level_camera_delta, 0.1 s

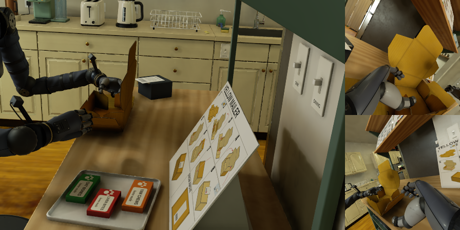R -279 459 1119, -7 40 92, 90 -38 23, 66, tips 15 6 124, 21 87 125, 4 88 125, -12 88 122, -28 90 109. L -217 492 1508, 1 22 -97, -99 16 3, 61, tips 28 -12 125, 23 -88 126, 9 -88 125, -10 -40 65, -21 -39 59. Base. Camera 1425, 2 35 94, 100 -5 0

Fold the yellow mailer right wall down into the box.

R502541505503496496500m500500500l500500500 L501511500500500501506t487506500i500500500m497501501r500500500l500500500 B500500500
